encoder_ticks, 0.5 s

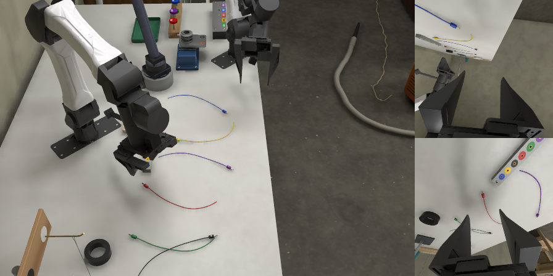R joints 5 -6 117 54 90 -5, 322 -280 886, 25 2 -97, -17 99 -3, 62. L joints 21 -42 158 1 64 -14, 294 138 905, 58 -70 -41, 77 63 2, 75. Camera 974 -610 1701, -54 45 -72, 66 76 -2
2108,1983,3382,2662,3076,1995,62,2292,1571,3843,2064,2775,1890,75

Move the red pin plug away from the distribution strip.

2107,2016,3468,2544,3072,2012,20,2292,1571,3843,2064,2775,1890,75
